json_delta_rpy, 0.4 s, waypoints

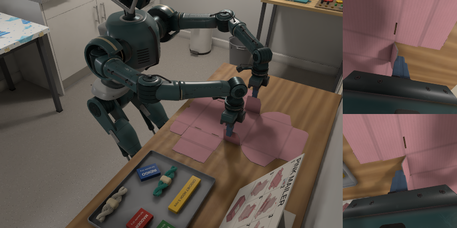R 593 -151 871, 0 -2 -100, 0 100 -2, 0. L 592 134 869, 0 3 -100, -1 100 3, 0. Base. Camera 872 -1025 1682, -41 66 -63, 85 53 0

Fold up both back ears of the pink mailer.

{"right": {"position": {"x": -0.7, "y": 41.7, "z": -6.9}, "rotation": {"roll": 2.7, "pitch": 0.0, "yaw": 0.0}}, "left": {"position": {"x": 0.3, "y": -42.0, "z": -7.0}, "rotation": {"roll": -2.6, "pitch": 0.0, "yaw": 0.0}}, "base": {"forward": 0.1, "left": 0.0, "turn_left": 0.0}}
